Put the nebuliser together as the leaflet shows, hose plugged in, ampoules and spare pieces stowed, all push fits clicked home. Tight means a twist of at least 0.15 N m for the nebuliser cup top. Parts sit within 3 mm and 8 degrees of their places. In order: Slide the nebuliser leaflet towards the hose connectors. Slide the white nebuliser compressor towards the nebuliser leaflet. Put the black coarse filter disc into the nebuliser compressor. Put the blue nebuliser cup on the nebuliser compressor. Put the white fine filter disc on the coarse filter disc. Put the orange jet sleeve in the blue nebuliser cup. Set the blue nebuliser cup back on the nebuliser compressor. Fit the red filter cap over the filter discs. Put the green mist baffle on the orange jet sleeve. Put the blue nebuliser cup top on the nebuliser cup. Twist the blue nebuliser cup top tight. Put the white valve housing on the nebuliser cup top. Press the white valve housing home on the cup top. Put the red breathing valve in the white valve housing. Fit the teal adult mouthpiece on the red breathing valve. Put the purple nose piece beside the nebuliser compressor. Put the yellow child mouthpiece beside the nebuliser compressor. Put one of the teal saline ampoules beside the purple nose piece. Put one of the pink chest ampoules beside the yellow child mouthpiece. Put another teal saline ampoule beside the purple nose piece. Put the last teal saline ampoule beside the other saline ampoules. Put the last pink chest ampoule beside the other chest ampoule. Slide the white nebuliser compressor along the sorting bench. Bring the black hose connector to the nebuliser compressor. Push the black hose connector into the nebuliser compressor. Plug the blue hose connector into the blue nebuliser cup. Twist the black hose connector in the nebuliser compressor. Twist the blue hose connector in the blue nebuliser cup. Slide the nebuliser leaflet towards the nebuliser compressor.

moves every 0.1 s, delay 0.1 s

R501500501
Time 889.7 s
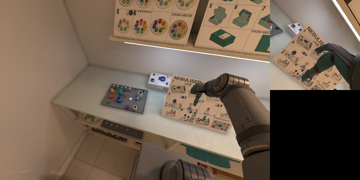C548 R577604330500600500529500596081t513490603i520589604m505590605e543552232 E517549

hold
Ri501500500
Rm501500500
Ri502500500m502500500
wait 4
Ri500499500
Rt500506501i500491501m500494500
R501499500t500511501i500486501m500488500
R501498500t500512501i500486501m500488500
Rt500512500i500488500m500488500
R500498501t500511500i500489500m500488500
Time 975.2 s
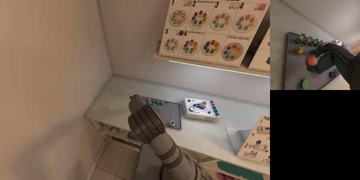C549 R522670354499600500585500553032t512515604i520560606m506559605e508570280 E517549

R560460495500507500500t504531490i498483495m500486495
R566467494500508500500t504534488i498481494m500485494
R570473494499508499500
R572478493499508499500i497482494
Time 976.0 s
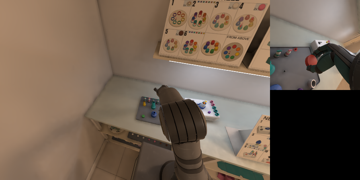C549 R564650350500600500592500539031t512515604i520559606m506559605e526556276 E517549

R574492494500508500500
R575495494500509500500
R573499493500508499500
R570504493500508499500
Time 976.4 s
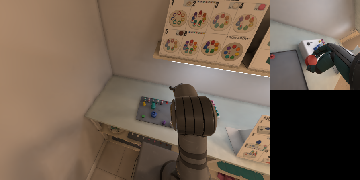C549 R587647348499600500595501530032t513515604i520560605m505559605e533556279 E517549

R558512495501506499500
R544520496501505500500t503528492i498484496m500488496
R526525498t503531490i498482495m499486495
R513525499t504534488i497481494m499485494
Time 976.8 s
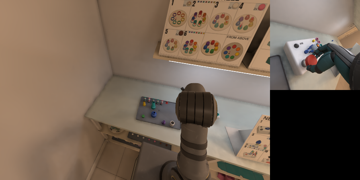C549 R604651347500600500597500523032t513515604i520560605m506559605e540559286 E517549

R505518499t503531490i497482495m499486495
Rt503524493i498486496m500490496
hold
hold
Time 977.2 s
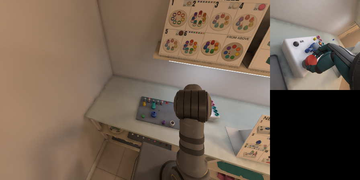C549 R606657347500600500597500522032t513515604i520560606m505559605e541563290 E517549

Rt502525493
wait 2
R500503500499500499500
R500506499
R500509499
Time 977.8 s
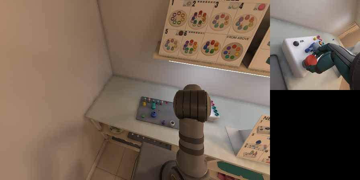C549 R606657347500600500597500522032t514515604i520560605m505558605e540563291 E517549

R501509499499500499500
R501509500
R501509500t501525493m500490497
R500509500
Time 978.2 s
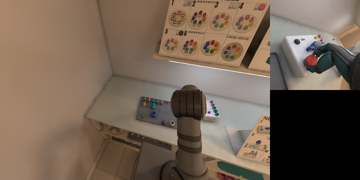C549 R606660346501600499597499522032t514515604i520560605m505558605e539565292 E517549

R501507500
R501506500
R501507500t502528492i498484496m500488496
R500508500t502531490i498483495m500486495
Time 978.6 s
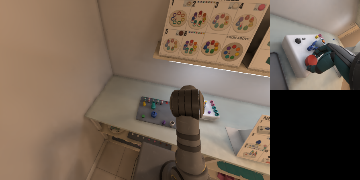C549 R606662347501600499597499522032t512515604i520560605m505559605e539566294 E517549

R500509500t503534488i498481494m500485494
hold
hold
R500505500m499486495
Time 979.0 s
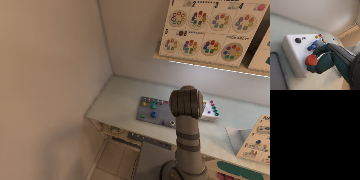C549 R607662347502600499597499522031t512515604i521559605m506558604e539566295 E517549

R500503500
R500500500
R500499500
R500499500
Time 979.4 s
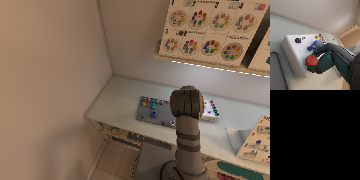C549 R606662347501600499597499522031t512515604i521559605m506558605e539566294 E517549

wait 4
R500499500t502518496i498491498m499492497
Rt500499500i500499500m500499500
R501498500i500501500m500501500
R501497500t500499500i500501500m500501500
R500489500t500499500i500502500m500502500
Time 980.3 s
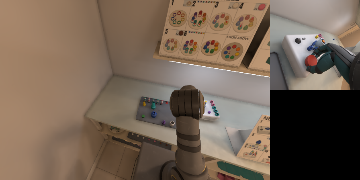C549 R606662346501600499597499522035t512513604i521561606m506560605e539566293 E517549

R497481500t500498500i500502500m500502500
R486477499500499500500t500493500i500508500m500509500
R471479498500497500500t500495500i499508500
R453486497500495500500
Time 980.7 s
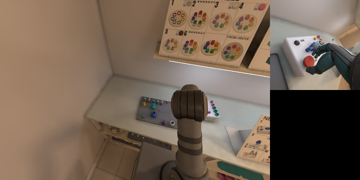C549 R604656346501600499597499523044t512509604i521566606m506566605e539563291 E517549

R440493496500493501500t501500500
R432499495500492501500m499501500
R429502495500492501500
R427503495500492501500e477493474
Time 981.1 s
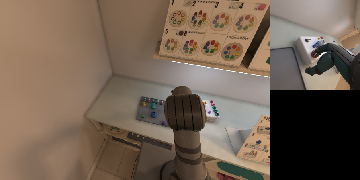C549 R586654345501600500595499530050t513508604i520570606m506570605e531559283 E517549

R427504495500492500500e479495476
R427505495500492501500
R428506495500492500500
R428506495500492501500
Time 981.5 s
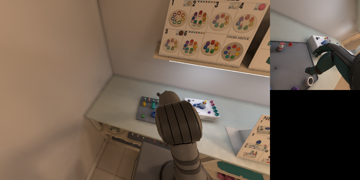C549 R563655344501600500592499538050t513508604i520570606m505570605e524557275 E517549

R427507495500492501500
R428508495500492501500
R428510495500492501500
R431514496500492501500
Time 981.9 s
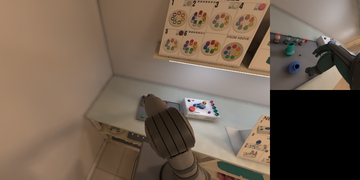C549 R543657343501600500589499545050t513508604i520570606m505570605e518557270 E517549

R435519496500493501500
R447525497500494500500
R461530497500495500500
R478530498
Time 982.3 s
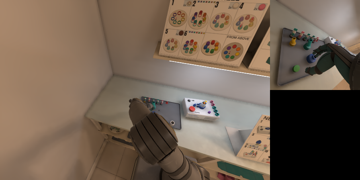C549 R520663341501600501585499553050t513508604i520570606m505570605e510562269 E517549

R490527499
R497518500
R500510500500500501500
hold
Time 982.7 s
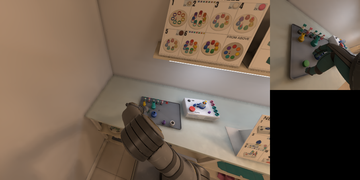C549 R516671341501600501584499554050t513508604i520570606m505570605e504567271 E517549

hold
hold
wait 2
R501503501t500506500i500496500m500495500
R500507501499500500500
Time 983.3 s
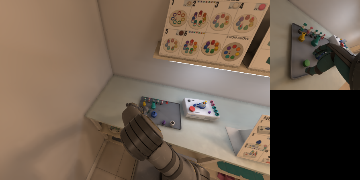C549 R516672341500600501584500554050t513508604i520570606m505570605e504568271 E517549

R500511501i500496500m500495500
R500513500t500501500i500499500m500499500
R501514500t500510499i499495499m500495499
R501513500t500501500i500497500m500498500
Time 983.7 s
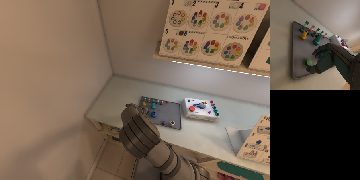C549 R516675341500600500584500554040t513513604i520566606m505565605e502570272 E517549

R502511500t500509499i499494499m500495499
R501509500t500498500i500499500m500501500
Rm500501500
hold
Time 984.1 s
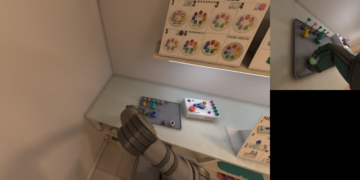C549 R516679341500600500584500554030t513519604i520562605m505562605e501572274 E517549

hold
Ri500501500
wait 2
Rt500504500i500496500m500496500
hold
Ri500496500m500496500
Rt500504500i500496500m500496500
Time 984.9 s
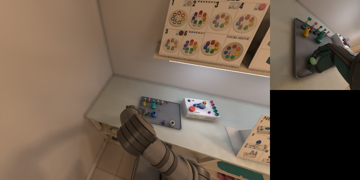C549 R516679341500600500584500554031t513518604i520561605m505562605e500573274 E517549

Ri500496500m500496500
Rt500503500i500496500m500496500
Rt500503500i500496500m500496500
Rt500503500i500496500m500496500
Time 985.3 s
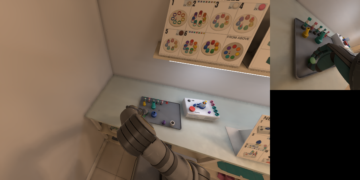C549 R516679341500600500584500554021t513522604i520555605m505556605e500573274 E517549

Rt500499500i500495500m500496500
Rt500502500i500499500m500499500
Rt501509498i500497499m500498499
Rt501516496i499495498m500496498
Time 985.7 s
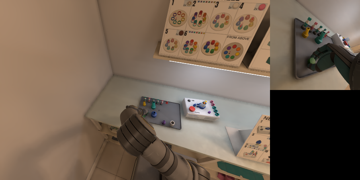C549 R516679341500600500584500554019t513521605i520553606m505553605e500573274 E517549

R502494500t501517495i499494498m500494497
R503482501t501516495i499491497m500492497
R509468501
R520457503
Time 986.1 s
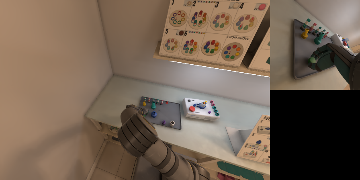C549 R516677341500600500584500554016t513525604i520553605m505553605e501572273 E517549

R535453504
R549455506
R559460506
R566466507
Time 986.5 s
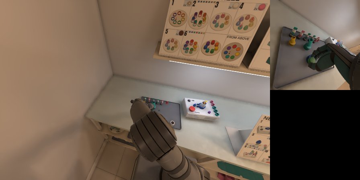C549 R524664342500600500584500554016t513525604i521553605m505553605e510562270 E517549

R569472508
R572476508
R573479508
R574481508
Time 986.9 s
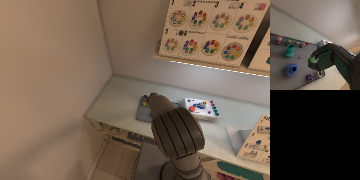C549 R547654345500600500584500554016t513525604i521553605m505553605e521555269 E517549

R574483508
R574485508
R574486508501500500500
R575487508t503515496
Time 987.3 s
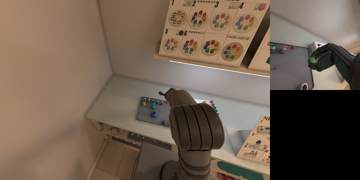C549 R570648347500600499584500554016t513525604i521553605m505553605e530553272 E517549

R575487509
R575487509
R575488509
R576489508
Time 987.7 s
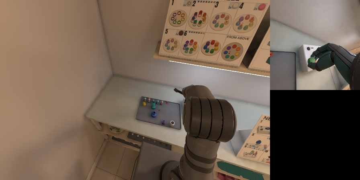C549 R590645350500600500584500554016t514524604i521553605m505553605e539553276 E517549

R575491508
R573492508
R565497507
R553504505
